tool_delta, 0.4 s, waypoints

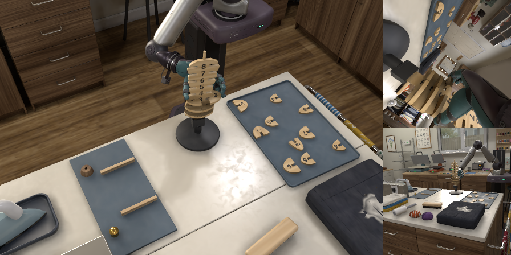R 51 883 902, 21 3 -98, 97 7 22, 96, tips 14 -9 123, 21 109 123, 4 103 125, -12 106 122, -28 104 103. Base. Camera 1950, 1 75 66, 100 -1 0

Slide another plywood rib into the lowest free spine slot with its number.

R500501500t502493499i500498502m500505500r500502499l500503498 B500500500
